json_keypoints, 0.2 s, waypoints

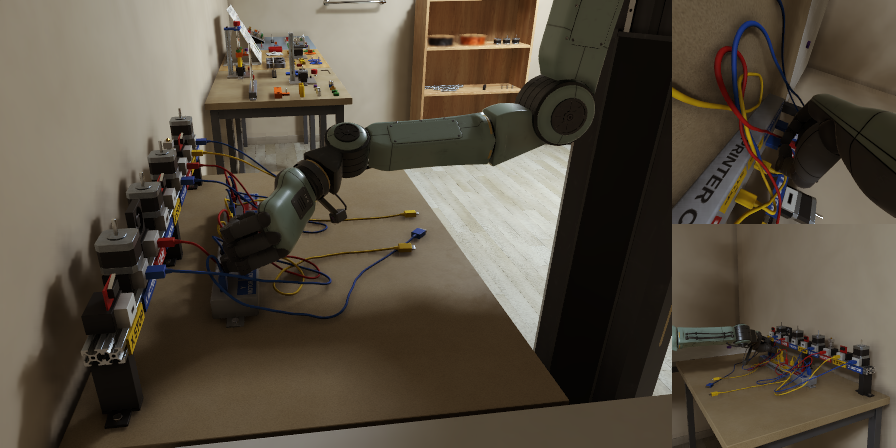R 668 -102 63, 86 -34 -39, 36 93 -3, 0, tips 21 47 128, 25 65 131, 8 52 84, -13 49 74. Base. Camera 835 571 434, -42 -80 -43, -88 47 -1
{"arm": {"points": [565.4, -61.5, 109.2, 664.7, -111.6, 63.0, 671.8, -92.9, 62.3], "thumb": [20.9, 47.4, 128.4], "index": [24.8, 64.9, 131.1], "middle": [7.9, 52.5, 83.5], "ring": [-13.2, 49.1, 74.4]}, "base": [0.0, 0.0, 0.000]}

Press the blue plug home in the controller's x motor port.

{"arm": {"points": [565.7, -61.6, 109.8, 664.7, -111.6, 62.8, 671.7, -92.9, 62.0], "thumb": [22.9, 44.4, 127.4], "index": [24.8, 67.9, 129.1], "middle": [7.9, 52.5, 86.5], "ring": [-13.2, 48.1, 77.4]}, "base": [-0.1, 0.0, 0.000]}
